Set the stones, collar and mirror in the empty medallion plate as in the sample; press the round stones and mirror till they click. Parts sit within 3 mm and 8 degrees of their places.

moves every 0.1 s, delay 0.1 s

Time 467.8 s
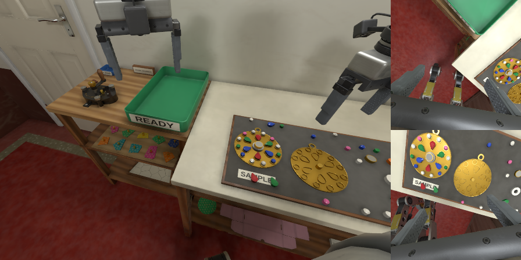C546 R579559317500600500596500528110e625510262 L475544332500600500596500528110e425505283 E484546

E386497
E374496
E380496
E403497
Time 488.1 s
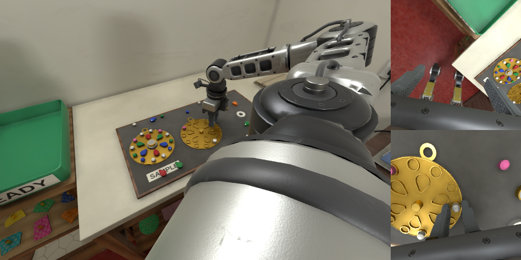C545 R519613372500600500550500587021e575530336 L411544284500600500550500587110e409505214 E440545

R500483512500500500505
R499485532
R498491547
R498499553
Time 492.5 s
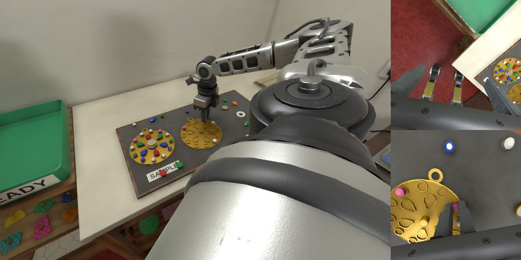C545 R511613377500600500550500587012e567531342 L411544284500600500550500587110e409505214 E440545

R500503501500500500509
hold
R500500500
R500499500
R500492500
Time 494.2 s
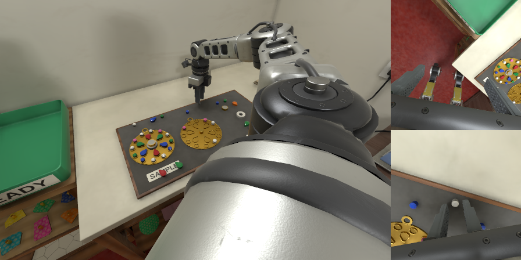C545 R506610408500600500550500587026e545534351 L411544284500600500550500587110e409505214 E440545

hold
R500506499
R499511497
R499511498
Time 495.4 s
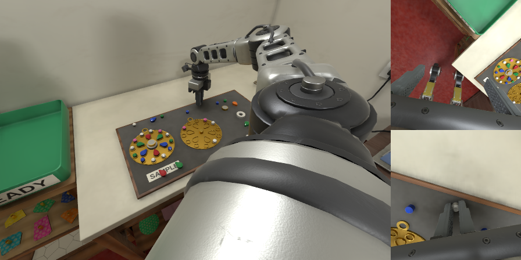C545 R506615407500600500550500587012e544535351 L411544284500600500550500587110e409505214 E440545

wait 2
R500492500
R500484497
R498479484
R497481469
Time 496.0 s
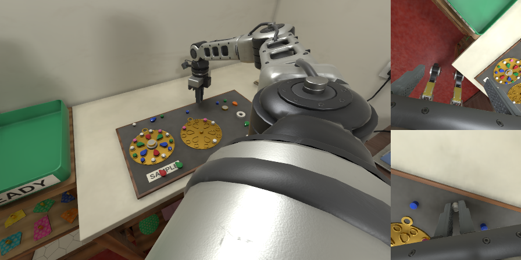C545 R505609404500600500550500587012e548534350 L411544284500600500550500587110e409505214 E440545

R495488456
R495496450
R495502451
R495505458
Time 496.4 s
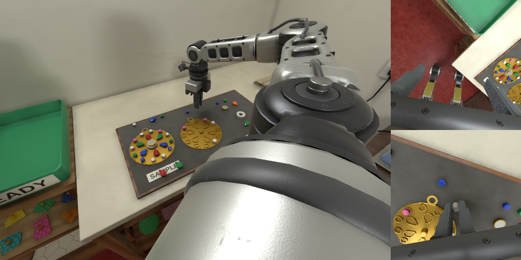C545 R503606385500600501550499587012e561532345 L411544284500600500550500587110e409505214 E440545

R496508471
R498510485
R500508494
hold
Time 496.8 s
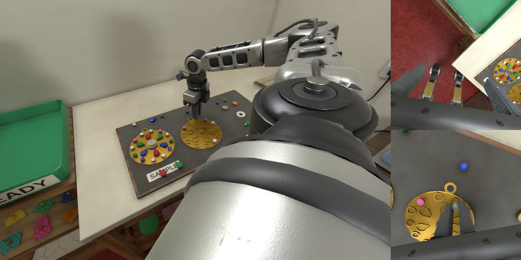C545 R502609377500600500550500587012e563532344 L412544284500600500550500587110e409505214 E440545

hold
hold
R500505501
R500510501
R500509500
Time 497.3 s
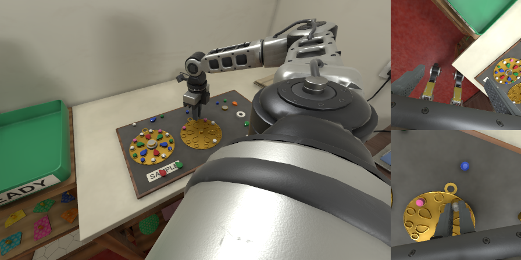C545 R502612377500600500550500587012e562532345 L412544284500600500550500587110e409505214 E440545

R500506500
R501504500
R500503500
R500502501
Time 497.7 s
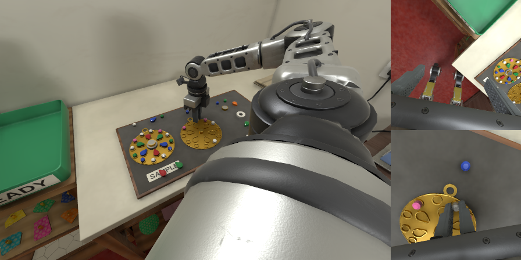C545 R502614377500600500550500587012e561532345 L411544284500600500550500587110e409505214 E440545

hold
hold
R500501500500500500510
R500501500500500500509
hold
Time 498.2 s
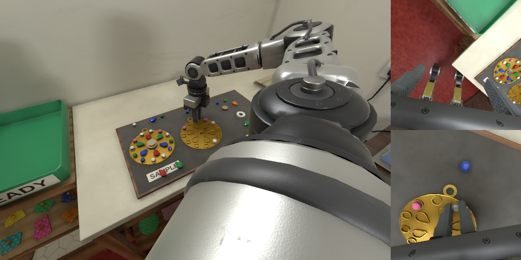C545 R502614377500600500550500587022e561532345 L411544284500600500550500587110e409505214 E440545

hold
R500498500
R500491500
R498485502500500500505
R491484512
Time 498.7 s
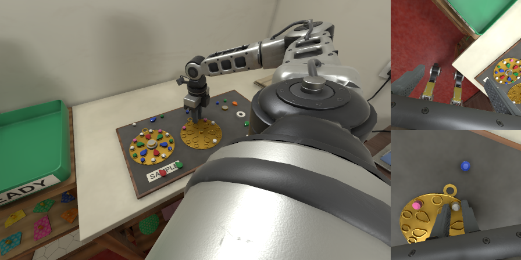C545 R502611377500600500550500587022e562532345 L411544284500600500550500587110e409505214 E440545

R483489523
R478496529
R479502529
R485506521
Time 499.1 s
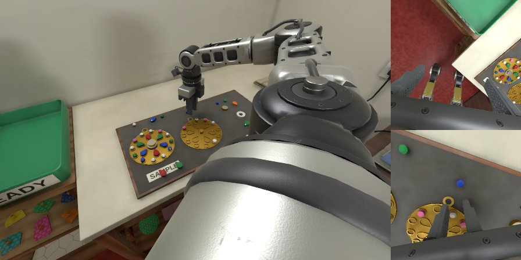C545 R495608387500600500550500587026e551533349 L412544284500600500550500587110e409505214 E440545

R492509512e486500505
R498507504e494498502
hold
R500501500
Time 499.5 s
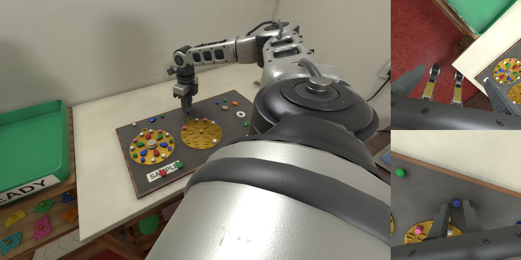C545 R492611391500600500549500587026e547533351 L412544284500600500550500587110e409505214 E440545

hold
hold
R500505500
R501510500
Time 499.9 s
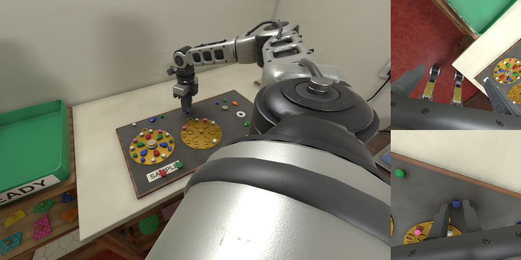C545 R492611391500600500550500587026e547534351 L411544284500600500550500587110e409505214 E440545

R501510500
R500506500
R500503500
hold
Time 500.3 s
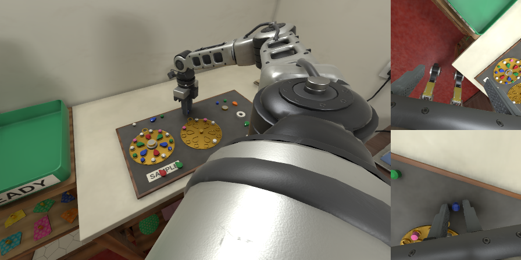C545 R492614391500600500550500587026e546534351 L411544284500600500550500587110e409505214 E440545

hold
R500500499500500500474
hold
R500500500
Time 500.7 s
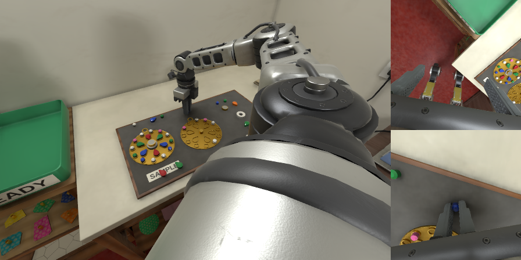C545 R492615391500600500550500587012e546534351 L411544284500600500550500587110e409505214 E440545

hold
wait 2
R500492500
R501483498
R509478490
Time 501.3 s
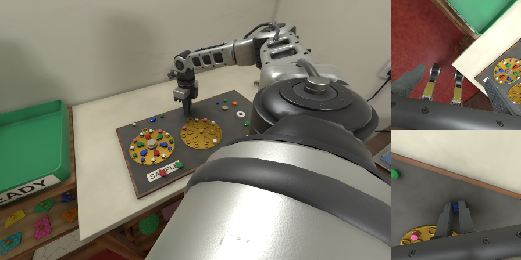C545 R492612391500600500550500587012e548534350 L411544284500600500550500587110e409505214 E440545

R518479480
R526487471
R529495466
R531500463
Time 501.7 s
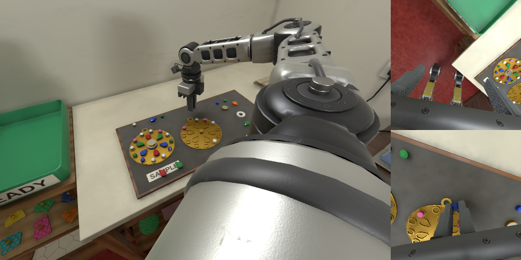C545 R501605382500600501550500587012e562532344 L411544284500600500550500587110e409505214 E440545

R531501463
R531501464e535499475
R530501465e534499473
R528502468e529499474
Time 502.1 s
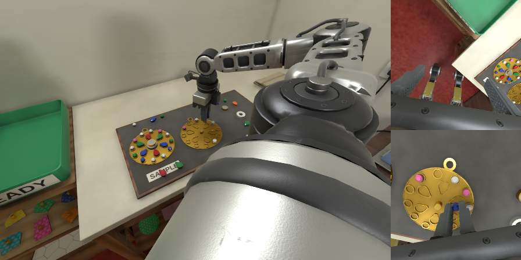C545 R514605366500600501550500587012e578530334 L411543284500600500550500587110e410505214 E440545

R524505472e524497476
R516509481
R508511490
R503507496
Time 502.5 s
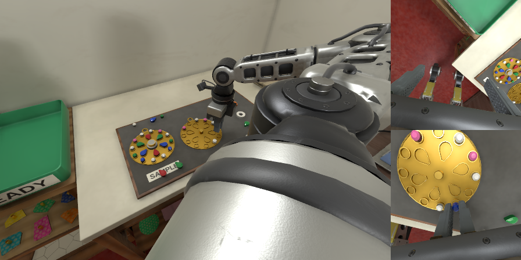C545 R523608356500600500550500587012e584530327 L411544284500600500550500587110e409505214 E440545

hold
hold
hold
R500506501
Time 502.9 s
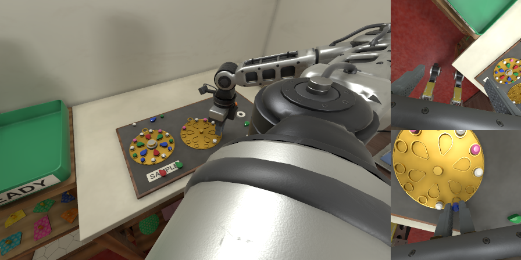C545 R523609356500600500549500587012e584530327 L411544284500600500550500587110e409505214 E440545

R500511502
R500510502
R500506501
R500504500
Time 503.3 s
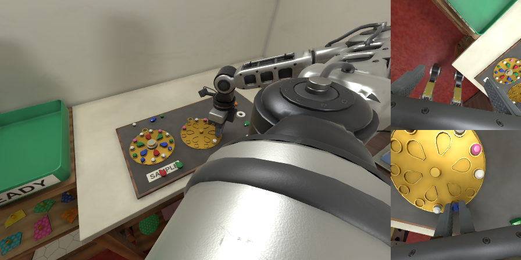C545 R523613356500600500549500587012e583530328 L411544284500600500550500587110e409505214 E440545

R500503500
hold
hold
R500502500500500500510
R500502500500500500509
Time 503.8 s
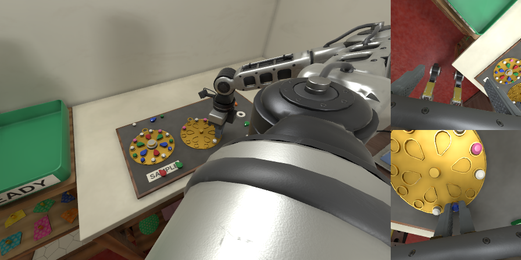C545 R523614356500600500550500587012e583530328 L411544284500600500550500587110e409505214 E440545

hold
hold
R500495500
R500487500
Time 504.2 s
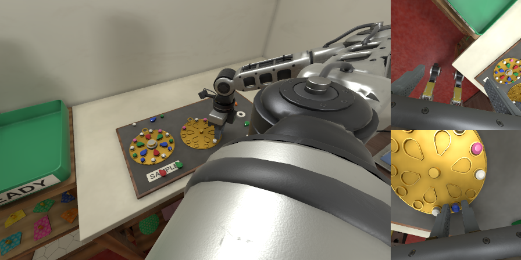C545 R523614356500600500550500587021e583530328 L411544284500600500550500587110e409505214 E440545

R507483499500500500505
R521485498
R534490497e523498469
R543495497
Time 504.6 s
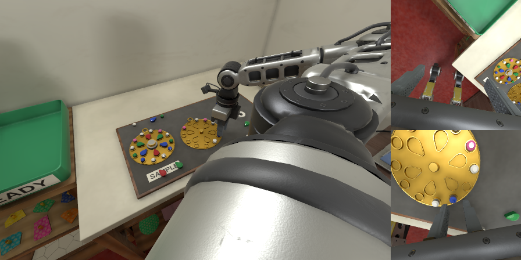C545 R529608356500600500549500587026e589529320 L411544284500600500550500587110e410505214 E440545

R544500497
R541503498
R531506498
R519510498e504502490
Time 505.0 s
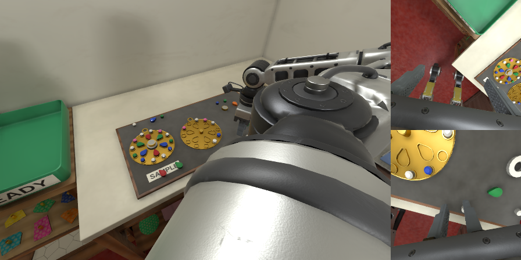C545 R546608355500600500550500587026e596526308 L412544284500600500550500587110e409505214 E440545

R508509499
hold
R501501500
hold
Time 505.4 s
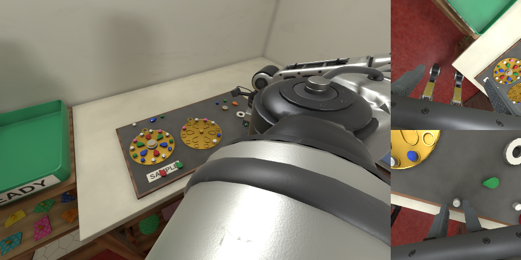C545 R550611354500600500549500587026e596527307 L411544284500600500550500587110e409505214 E440545

hold
R500505501
R500511502
R499510501
R500506500
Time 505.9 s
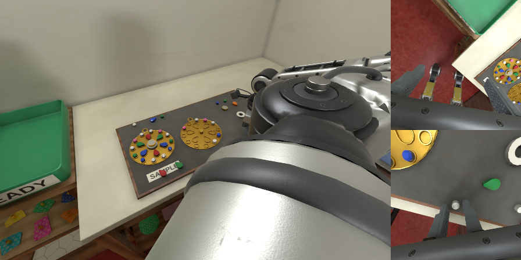C545 R550614355500600500549500587026e595528308 L411544284500600500550500587110e409505214 E440545

R500503500
hold
hold
R500500500500500500474
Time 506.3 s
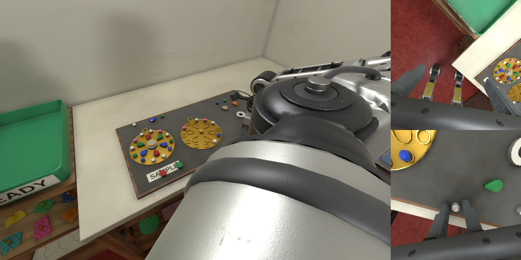C545 R550615355500600500550500587026e595528309 L411544284500600500550500587110e409505214 E440545

hold
hold
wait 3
R500491500
R498483499
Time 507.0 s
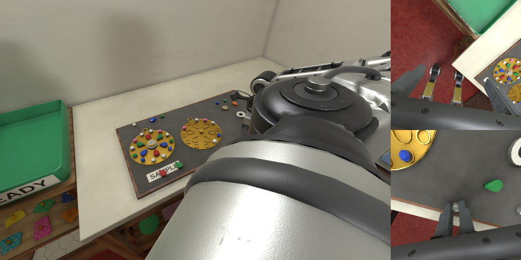C545 R550615355500600500550500587012e595528309 L411544284500600500550500587110e409505214 E440545

R486479496
R471481492e497500508
R458488489e492504519
R452496488e487506528
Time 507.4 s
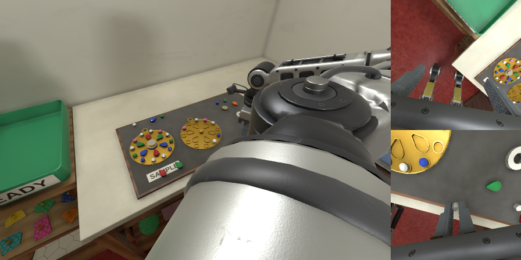C545 R542607352500600500550500587012e594527312 L412544284500600500550500587110e409505214 E440545

R449500487e482508534
R449501486
R454503487
R462505489
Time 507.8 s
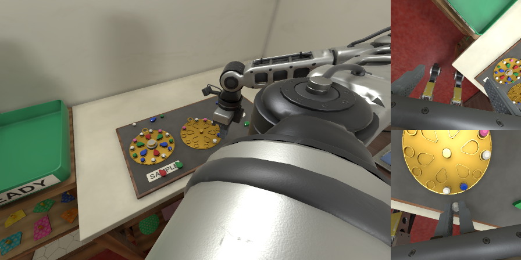C545 R520606347501600500549499587012e584530327 L411544284500600500550500587110e409505214 E440545

R475508493
R486510496
R495507499
hold
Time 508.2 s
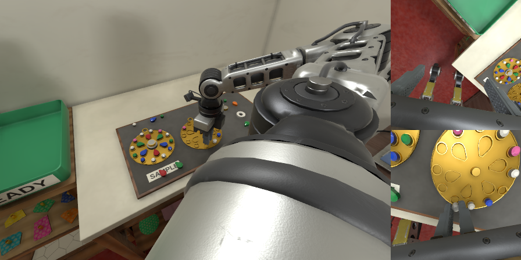C545 R511610344500600500549500587012e578530334 L411544284500600500550500587110e409505214 E440545

R500500500
hold
R500501500
R500505500
R501510501
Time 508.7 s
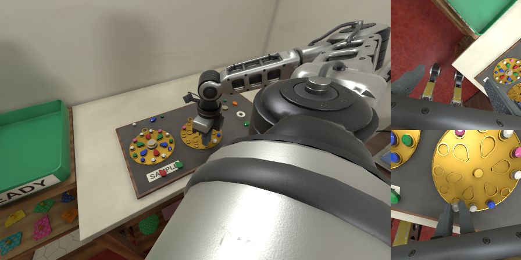C545 R511610344500600500550500587012e577530334 L411544284500600500550500587110e409505214 E440545

R500509501
R500506500
R500504500
R500503500
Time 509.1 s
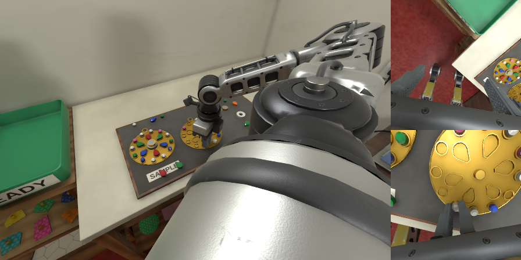C545 R511613344500600500550500587012e576530335 L411544284500600500550500587110e409505214 E440545

hold
R500502500
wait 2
R500502500500500500510
R500502500500500500509
hold
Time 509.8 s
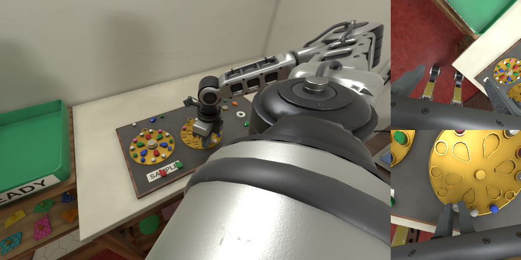C545 R511614344500600500550500587022e576530335 L411544284500600500550500587110e409505214 E440545

hold
R500496500
R500488500
R494482505500499500505
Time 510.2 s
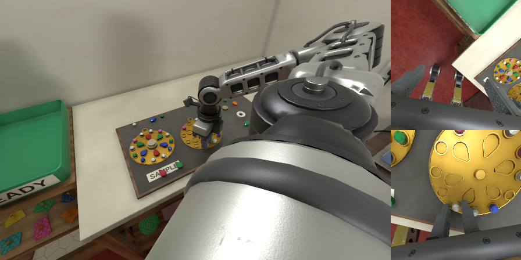C545 R511613344500600500550500587021e576530335 L411544284500600500550500587110e409505214 E440545

R484482515500497500500
R473488524500496500500
R466495530500495500500
R463499533500494500500
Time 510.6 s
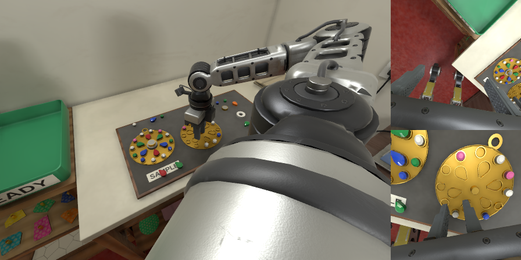C545 R501606353500600500545500589026e569531341 L411544284500600500550500587110e409505214 E440545

R462500534500493500500
R462500534500493500500
R462500535500494500500
R462500535500494501500e458501515
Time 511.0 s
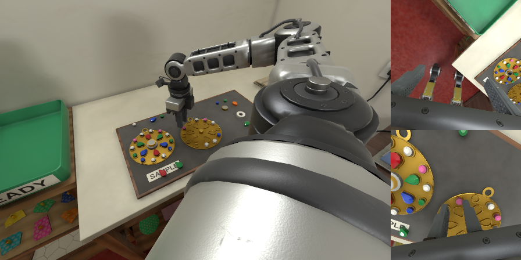C545 R487606366501600500537500593026e556533348 L412544284500600500550500587110e409505214 E440545

R462500534501494501500e457499512
R465501532501494500500
R469505529501495500500
R477509522501496500500
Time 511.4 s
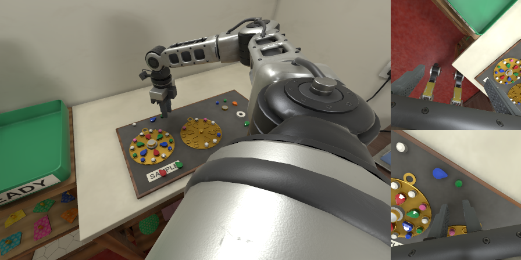C545 R470607381500600500528500596026e533534353 L411544284500600500550500587110e410505214 E440545

R486511513
R494509506
R498504503
R500501501
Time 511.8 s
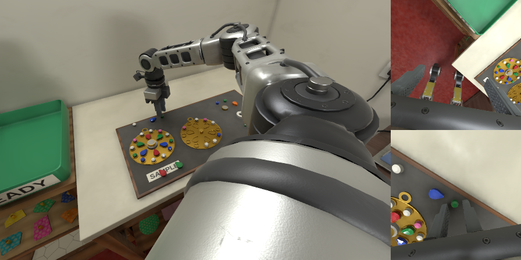C545 R466611385500600500526500597026e527535353 L411544284500600500550500587110e409505214 E440545

hold
hold
R501502498
R501505497
R501508497
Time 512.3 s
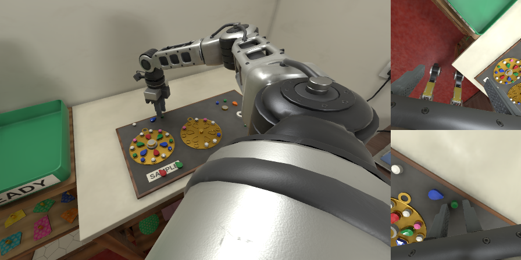C545 R466611384500600500526500597026e527536353 L411544284500600500550500587110e409505214 E440545

R500508499
R500507500
R500505500
hold
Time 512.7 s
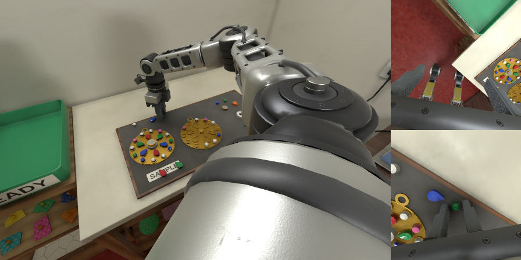C545 R466614384500600500526500597026e527536353 L412544284500600500550500587110e409505214 E440545

hold
R500500500500499500474
hold
hold
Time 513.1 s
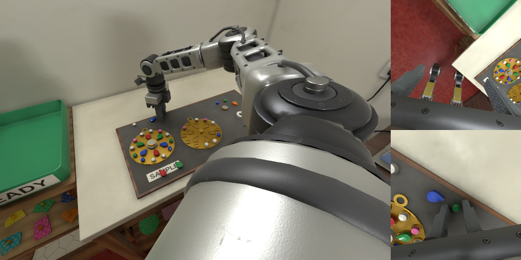C545 R466615384500600500525500597012e527537353 L411544284500600500550500587110e409505214 E440545

hold
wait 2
R500491500
R502483499
R508479490
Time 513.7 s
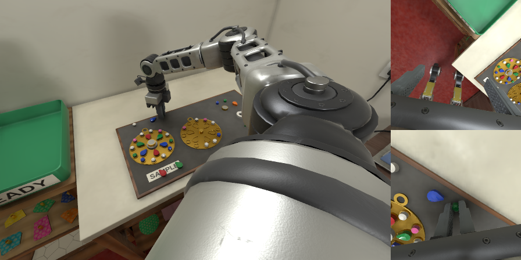C545 R466612384500600500525500597012e528536353 L411544284500600500550500587110e409505214 E440545

R517481479
R524487471
R528495466
R529500464
